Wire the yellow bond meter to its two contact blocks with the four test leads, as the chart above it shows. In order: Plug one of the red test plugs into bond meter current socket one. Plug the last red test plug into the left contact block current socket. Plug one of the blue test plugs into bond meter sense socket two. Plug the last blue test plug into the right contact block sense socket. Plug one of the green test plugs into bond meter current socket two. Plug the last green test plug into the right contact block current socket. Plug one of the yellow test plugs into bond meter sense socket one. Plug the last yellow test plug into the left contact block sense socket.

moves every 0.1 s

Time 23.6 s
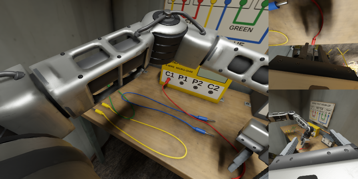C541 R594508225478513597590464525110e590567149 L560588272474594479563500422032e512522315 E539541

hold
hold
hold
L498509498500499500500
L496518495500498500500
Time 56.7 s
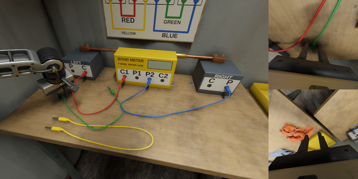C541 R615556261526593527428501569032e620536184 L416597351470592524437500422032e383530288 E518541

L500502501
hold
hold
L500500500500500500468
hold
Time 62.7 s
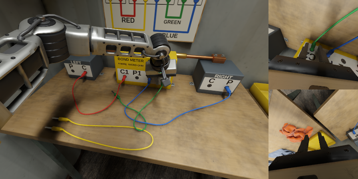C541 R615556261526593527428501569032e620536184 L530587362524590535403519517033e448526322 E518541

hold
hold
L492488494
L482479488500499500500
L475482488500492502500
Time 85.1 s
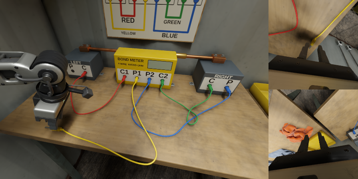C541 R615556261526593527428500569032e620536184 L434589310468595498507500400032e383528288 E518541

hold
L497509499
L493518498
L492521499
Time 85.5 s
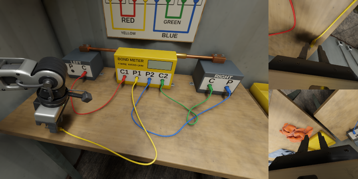C541 R615556261526593527428501569032e620536184 L432594309468595498507500400032e383529287 E518541

L494518500
L496511501
L498505501
L499502500
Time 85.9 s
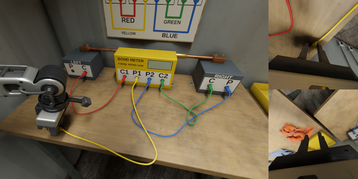C541 R615556261526593527428500569032e620536184 L430598309468595498507500400032e382530286 E518541

hold
hold
L500500500500500500468
hold
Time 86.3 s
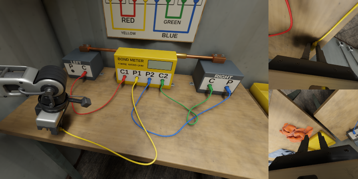C541 R615556261526593527428501569032e620536184 L430598309468595498507500400013e382531286 E518541

hold
hold
hold
hold
L502483501500506501500
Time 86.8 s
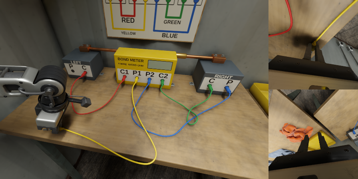C541 R615556261526593527428501569032e620536184 L430597309468595498506500400013e382531286 E518541

L503466503499513501500
L502462509499516501500
L499467515499518501500
L496478520499519502500
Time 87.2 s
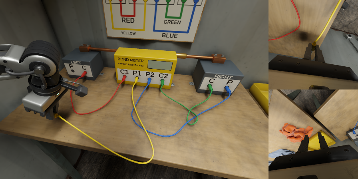C541 R615556261526593527428501569032e620536184 L431582314467594505480499402013e382528285 E518541

L494489522499519502500
L494496523499519501500
L493499524499519501500
L493500523499518501500
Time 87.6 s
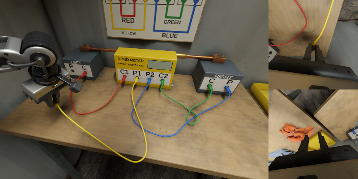C541 R615556261526593527428500569032e620536184 L428580324468594513453496412013e381528284 E518541

L493500523499518501500
L494500523499519502500
L494500523499519502500
L494500523499519501500
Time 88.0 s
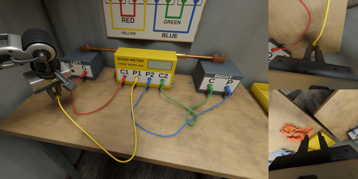C541 R615556261526593527428500569032e620536184 L425580335470593520431493428013e381529284 E518541

L494500523500519501500
L494500523500519501500
L494500523499519501500
L494500523499519501500
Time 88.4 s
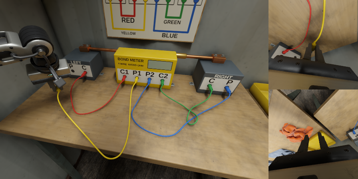C541 R615556261526593527428500569032e620536184 L422580345476593527413491451013e381529283 E518541

L494500522499519501500
L494500522499519502500e501497500
Re500503501 L494500522499519502500e501496501
L494499523499519501500e501497501
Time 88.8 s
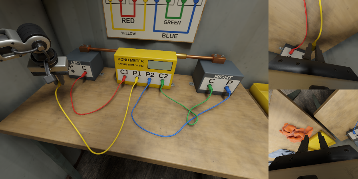C541 R615556261526593527428500569032e620537185 L419581355482593531403489478013e381528284 E518541

L494500522499519501500
L495500522499519501500
L495502522499519501500
L495504523500517501500
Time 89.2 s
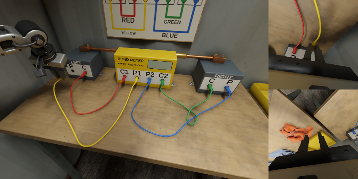C541 R615556261526593527428501569032e621537185 L417581364490594533401488506013e382527286 E518541

L496508524500515501500
L498514522500509501500
L500518518
L500512510
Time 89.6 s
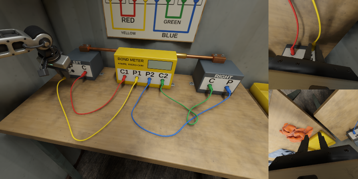C541 R615556261526593527428501569032e621537185 L416587373493594534402487517013e385527291 E518541

L500504503500500500500
hold
hold
L501499504499500500500
L501499508
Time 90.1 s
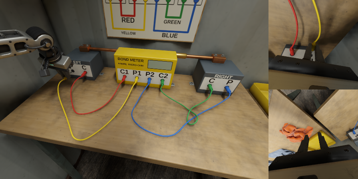C541 R616556261526593527428501569032e621537185 L416587374493594534402487517013e387527292 E518541

L502500513499500500500
L503500517
L503501521
L503502522
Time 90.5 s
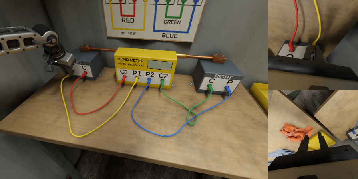C541 R615556261526593527428500569032e621537185 L417587381493595532402487518013e391526298 E518541

L502502519e513495513
L502503516
L501503512
L501502511
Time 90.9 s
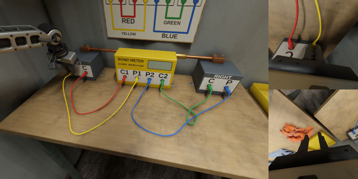C541 R615556261526593527428500569032e620537186 L418587384493595531402487518013e394524302 E518541

L500501505
L500500499
R500500501 L500500498
L500499498
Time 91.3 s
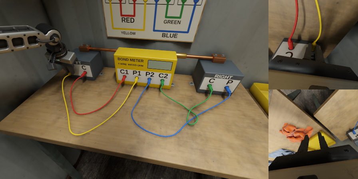C541 R616556261526593527428501569032e621537185 L418587382493594532402487517013e393524299 E518541

L500499498
R500500500
L500499498501500500519
hold
hold
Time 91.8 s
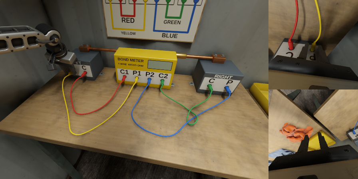C541 R615556261526593527428500569032e621537185 L418587382493594533402487517032e392525299 E518541

hold
hold
hold
L502488493
L507476485
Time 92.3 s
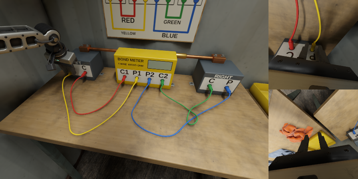C541 R615556261526593527428501569032e621537185 L418585381493594533402487517032e391524298 E518541

L514472476500500499500
L520474469500500498500
L524478465500500497500
L526480463501500496540
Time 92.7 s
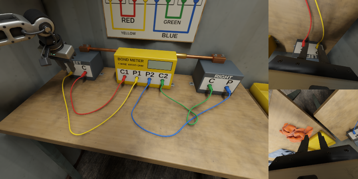C541 R615556261526593527428501569032e621537185 L426574369496594534402489517032e386524291 E518541

L526481463501500496540
L526481463500501496540
L527482462500501497540
L527482462500500497500
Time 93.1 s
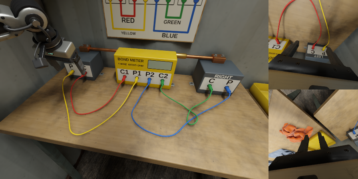C541 R615556261526593527428501569032e621537185 L438565352501593536402494518109e383524286 E518541

L526482463500500496500
L525482465501500496500
L522485469500500497500
L518488476500500498500
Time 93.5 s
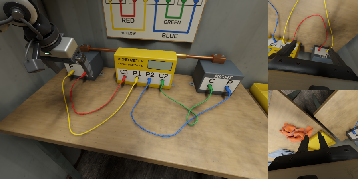C541 R615556261526593527428501569032e621537185 L448558337505593537402499517110e382523286 E518541

L510493487
hold
hold
hold
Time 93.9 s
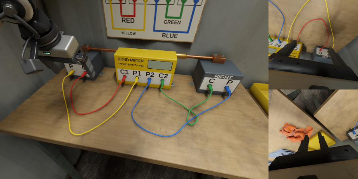C541 R615556261526593527428501569032e621537185 L451556334506593537401499517110e383522286 E518541

hold
hold
hold
hold
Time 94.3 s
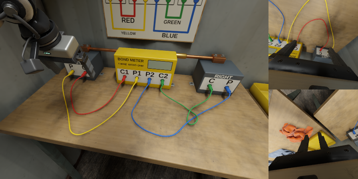C541 R615556261526593527428501569032e621537185 L451556334506593537402499517110e383522286 E518541

hold
hold
hold
hold
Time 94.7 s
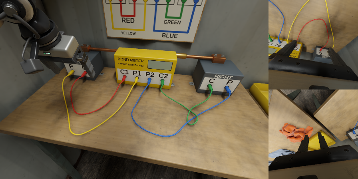C541 R615556261526593527428501569032e621537185 L451556334506593537402499517110e383522286 E518541

done
